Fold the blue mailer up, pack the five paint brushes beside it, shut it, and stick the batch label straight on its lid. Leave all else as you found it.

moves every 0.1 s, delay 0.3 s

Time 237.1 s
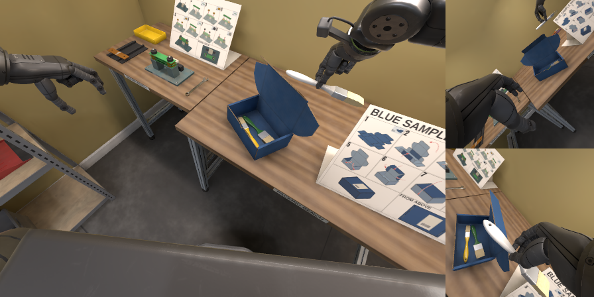C558 R559571343489599493535510593005t517530605i522548605m506547604r492536547l482535543e611519271 L425568326513598512430518431060t512497605i520425606m505424606r492466555l482467550e371555244 E506557

R455536458503504499500e481487516
R455540461503506499500e474490526
R462545475503509499500e463491534
R472551491503514499500e456499542
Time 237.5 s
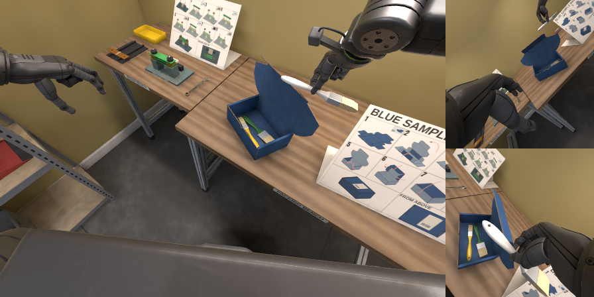C558 R554574339490599495537509593005t516530605i522548605m506547604r492536547l482535543e609517272 L425568326513598512430518431060t512497605i520425606m505424606r492466555l482467550e370555244 E506557

R482557509502518499500e452509545
R489561523502521499500e448518546
R493561535503523498500e450529544
R494558542503522498500e454537539
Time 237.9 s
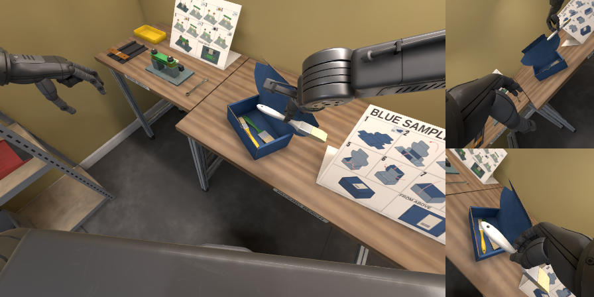C557 R541590330491600500546504589005t515530604i522548605m506547604r492536547l482535543e598514283 L425568326513598512430518431060t512497605i520425606m505424606r492466555l482467550e371555244 E506557

R492549550503517499500e460542532
R489539558
R486528565502504500500
R485523566t499534481e469547516
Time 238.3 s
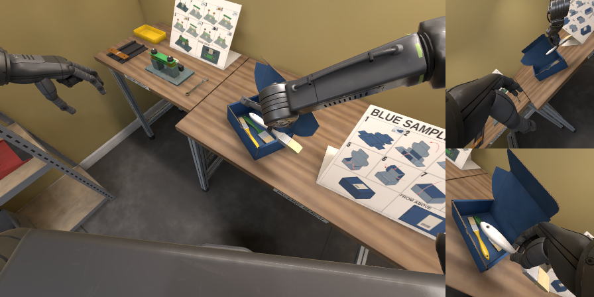C558 R537611341494600503568502574005t515530604i522548605m506548604r492536547l482535543e581523298 L425568326513598512430518431060t512497605i520425606m505424606r492466555l482467550e371555244 E506557

R488530552e474552512
R494541534e482556507 Le500500501
R499551516e487555502
R502554506e490552498
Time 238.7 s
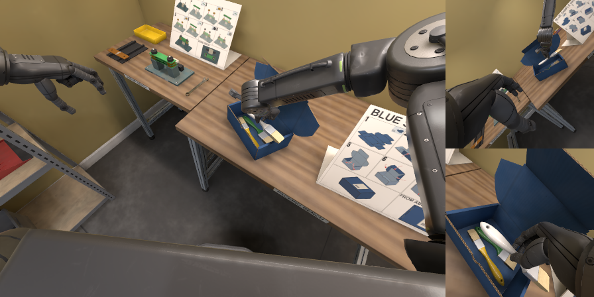C558 R532623362495600505573500568005t515530604i522548605m506548604r492536547l482535543e569538306 L425568326513598512430518431060t512497605i520425606m505424606r492466555l482467550e371555244 E506557

R502548500t506533482i496487494m497480489e490544497
R503538499e492536496
R502523499t511532483i496489495m497478487e496524496
hold
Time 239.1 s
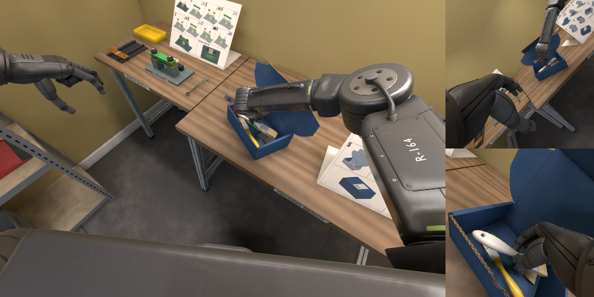C558 R530641371495600505574500568004t506532603i521545604m507550605r492536547l482535543e562560307 L425568326513598512430518431060t512497605i520425606m505424606r492466555l482467550e371555244 E506557

Rt512532482
hold
Rt514532482i496488494
hold
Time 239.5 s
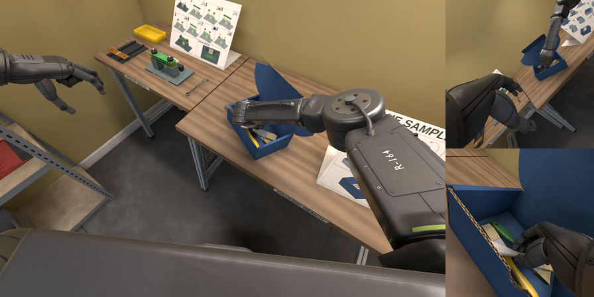C558 R530649371495600506573499568004t506531603i521545604m506550605r492536547l482535543e561566307 L425568326513598512430518431060t512497605i520425606m505424606r492466555l482467550e371555244 E506557

R501500499500500500500
Rt514533481
hold
Rt515533481i496487494m498478487
R501499499500500500500
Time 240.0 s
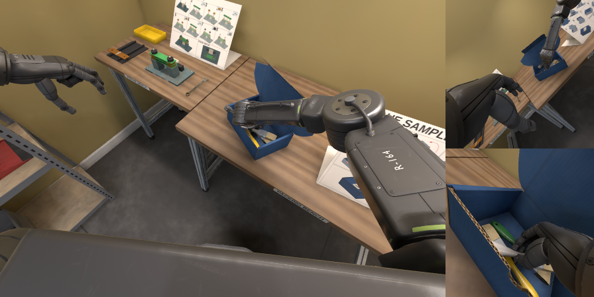C558 R530648371495600506573499568004t507531604i521545604m506550605r492536547l482535543e561565307 L425568326513598512430518431060t512497605i520425606m505424606r492466555l482467550e371555244 E506557

hold
Rt514534481i493487494
hold
Rt513535480i493485493
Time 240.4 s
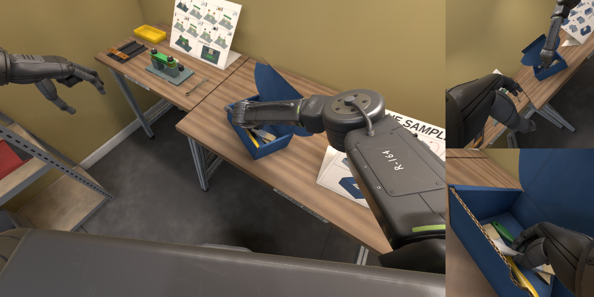C558 R529648371496600506573499568005t510530604i524545604m506550605r492536547l482535543e561565307 L425568326513598512430518431060t512497605i520425606m505424606r492466555l482467550e371555244 E506557

R501499499t510535480i496482491m499482488
Rt502534481m499487492
Rt492529484i498479489m500492495
Rt487521489i499476488m500496498
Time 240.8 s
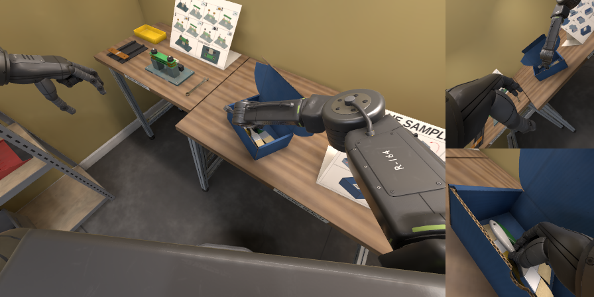C558 R530648371496600506573499568000t527534603i518549606m504540601r492536547l482535543e561565307 L425568326513598512430518431060t512497605i520425606m505424606r492466555l482467550e371555244 E506557

Rt493507497i501485494m500501501
Rt496497502i500499500m500503502
Rt497495503i498503501m500503502
Rt497494503i498505501m500504501
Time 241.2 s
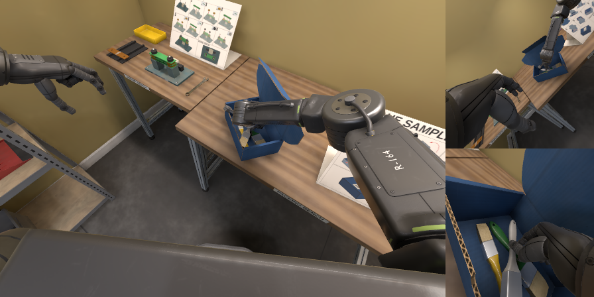C558 R529648371496600506573499568000t533546597i518548605m504534597r492536547l482535543e561565307 L425568326513598512430518431060t512497605i520425606m505424606r492466555l482467550e371555244 E506557

Rt497495501i499506500m500504500
Rt498496500i499504500m500504500
Rt494489502i500507500m500510503r500499502l500499502
Rt490487504i502505500m501513505r500499503l500499503
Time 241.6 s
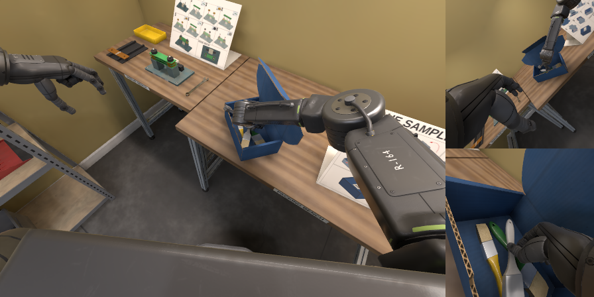C558 R529648371496600506573499568000t531540600i516551606m504538598r492536547l482535543e561565307 L425568326513598512430518431060t512497605i520425606m505424606r492466555l482467550e371555244 E506557

Rt488488504i502502499m501513505r500498506l501498505
Rt488489504i503500500m501509504r500500504l500500503
Rt490492502r500500502l500500503
Rt488494500i502499500m500503501r500500502l500500501
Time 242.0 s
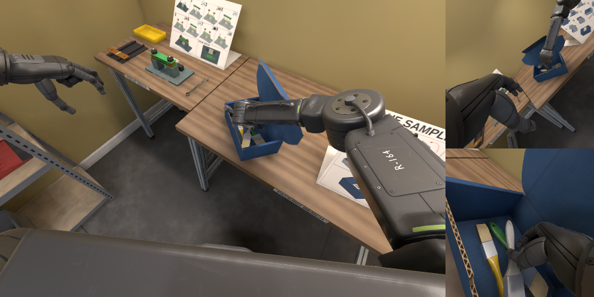C558 R529648371496600506573499568013t523528603i517557605m505550603r492535550l482534545e561565307 L425568326513598512430518431060t512497605i520425606m505424606r492466555l482467550e371555244 E506557

Rt490497500i502499500l500500501
Rt492499499l500500501
R501494499r500500502
R503480499499501501500t499502500l501499502
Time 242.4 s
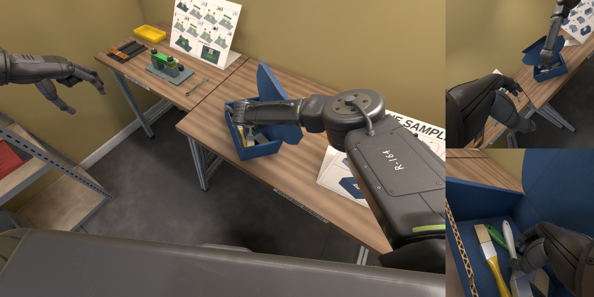C558 R530648371496600506573499568024t510519605i519556605m505556605r492534553l482534548e561565307 L425568326513598512430518431060t512497605i520425606m505424606r492466555l482467550e371555244 E506557

R504462498t502503500
R505445495t505503500e519463502
R505439487t505497500i500505500m500505500e524455499
R508445471t504492500i499509500m500509500e526450496 Le500498501
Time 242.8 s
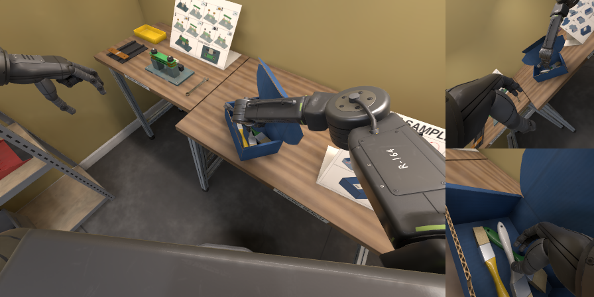C558 R530643371495600506574500568023t507520604i520556606m505556605r492534555l482533550e564562307 L425568326513598512430518431060t512497605i520425606m505424606r492466555l482467550e371555244 E506557

R513458454500500500500e526445492
R517469441e523441488
R521472436499499500500i500502500e524445484
R522466439500495501500e533451477
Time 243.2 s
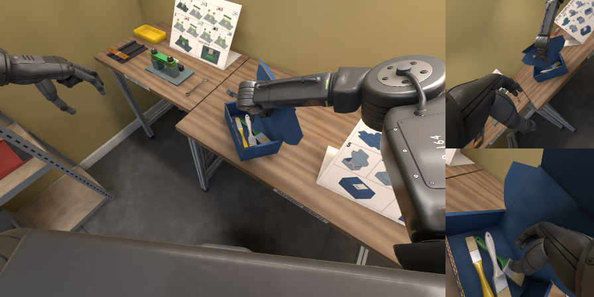C558 R532624363494600507574500568036t512515605i520563606m505564605r492534555l482533550e573545306 L425568326513598512430518431060t512497605i520425606m505424606r492466555l482467550e371555243 E506557

R521455447501490503500e542456469
R520444457502486505500e549458459
R519436465502483506500e552461450
R519431469503482506500e553467442
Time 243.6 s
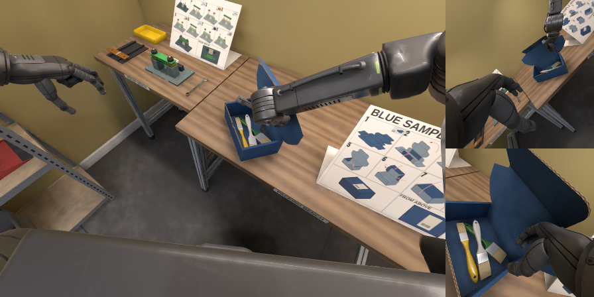C558 R538615345493599508571499570039t512513604i520565606m505565605r492534555l482533550e580531301 L425568326513598512430518431060t512497605i520425606m505424606r492466555l482467550e371555244 E506557

R517432475503481506500e553481439
R515437484504481506500
R513445499503478505500
R509456518502472504500
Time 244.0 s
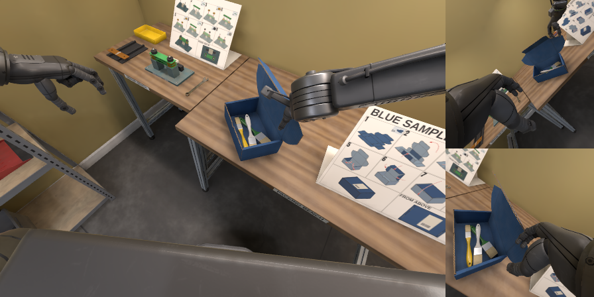C558 R544593334485598510556500583039t512513604i520565606m505565605r492534555l482533550e597517285 L425568326513598512430518431060t512497605i520425606m505424606r492466555l482467550e371555244 E506557

R505468537500466502500
R501478556500462501500e498506509
R499486569501461501500
R497490576502460501500
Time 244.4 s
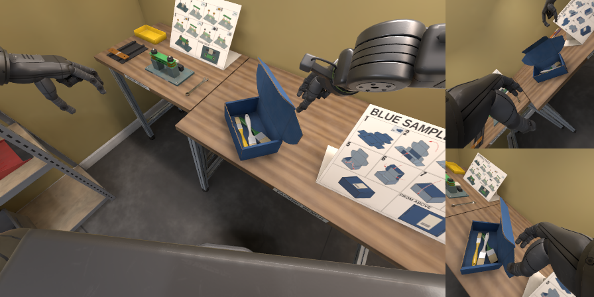C557 R547573337477597505525501597039t512513604i520565606m505565605r492534555l482533550e612517268 L425568326513598512430518431060t512497605i520425606m505424606r492466555l482467550e371555245 E506557

R497493569502466501500
R498496544502478501500
R500498519
R500499503502497501500
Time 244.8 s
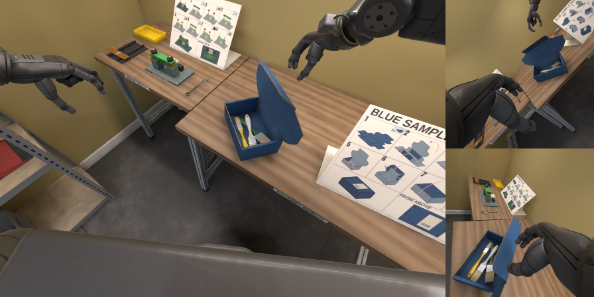C558 R546569361477597493479502598039t512513604i520565606m505565605r492534555l482533550e606522279 L425568326513598512430518431060t512497605i520425606m505424606r492466555l482467550e371555244 E506557

R501499498
hold
hold
B503497500
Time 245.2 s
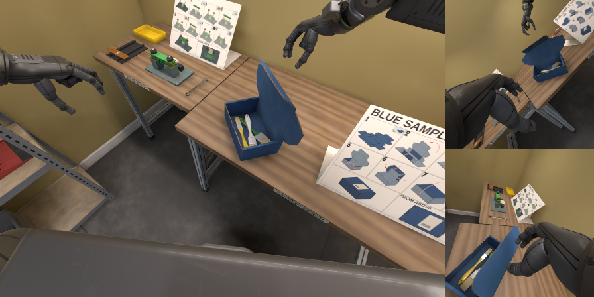C558 R546569365477597492470500595039t512513604i520565606m505565605r492534555l482533550e604524283 L425568326513598512430518431060t512497605i520425606m505424606r492466555l482467550e371555243 E506557

B510490499
B518482497
B525475496
B532468496
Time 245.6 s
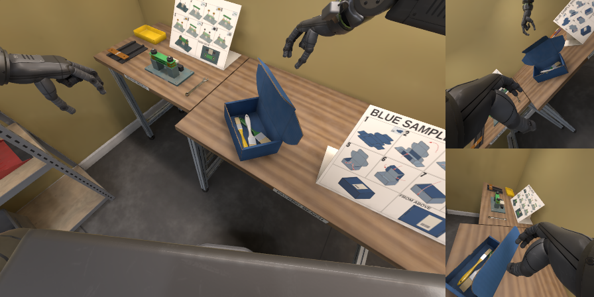C557 R546568366477597493470500595039t512513604i520565606m505565605r492534555l482533550e606524284 L425568326513598512430518431060t512497605i520425606m505424606r492466555l482467550e372555245 E506557

B538462495
B542457494
B544454494
B546453494
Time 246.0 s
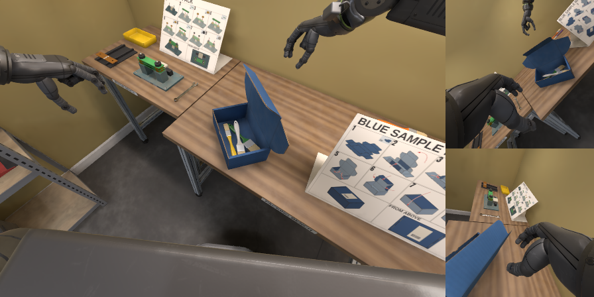C557 R547569366477597493470500596039t512513604i520565606m505565605r492534555l482533550e605525284 L425568326513598512430518431060t512497605i520425606m505424606r492466555l482467550e371555245 E506557

B546453494
B545455494
B542458494
B538462494
